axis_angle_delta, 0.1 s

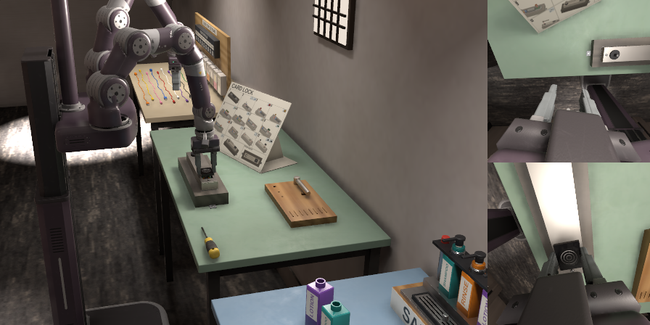R 385 -43 101, 1 0 -100, 100 0 1, 45. L 347 353 313, 0 0 -100, -23 -97 1, 46. Base. Camera 19 -2016 938, 23 90 -38, 97 -25 0

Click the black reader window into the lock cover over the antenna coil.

right position: 0.0 -0.4 -0.4; rotation: 0.09 0.73 0.68 0.8; gripper: 3.5
left position: 0.0 0.0 0.0
